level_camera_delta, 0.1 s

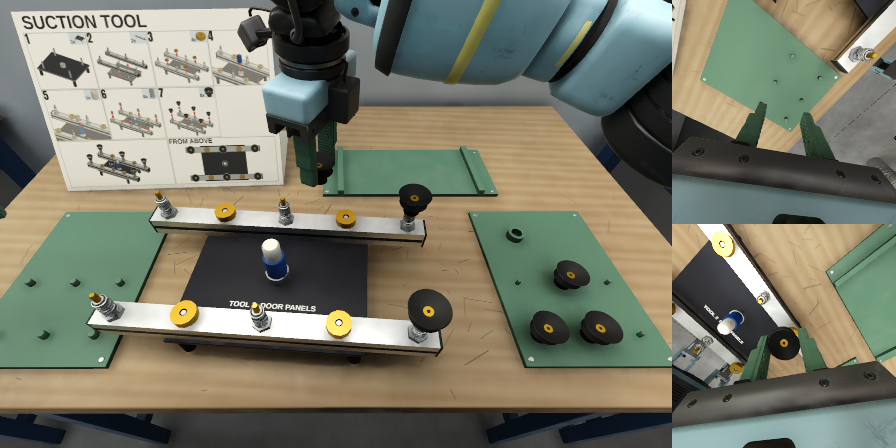R -23 254 312, 0 100 0, 44 0 90, 37. L -389 265 217, 0 100 0, 37 0 -93, 46. Base. Head 0 50. Camera 1282, 0 76 65, 100 0 0

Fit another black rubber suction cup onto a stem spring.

R460509498500500500498 L500500500 B500500500
